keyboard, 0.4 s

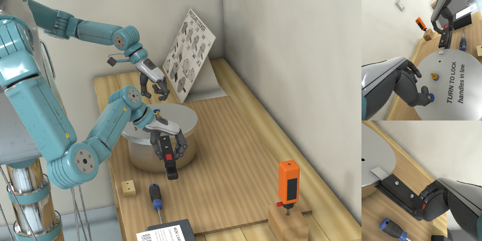R -96 836 1389, 0 100 0, 99 0 15, 27, tips 15 24 124, 21 65 125, 4 66 125. L -141 792 1664, 0 100 0, -84 0 54, 17, tips 17 -25 107, 17 -70 108, 7 -44 74. Base. Camera 994, -3 46 88, 100 7 0

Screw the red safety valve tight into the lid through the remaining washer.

R> x15 L> a27 f2 w59 q16
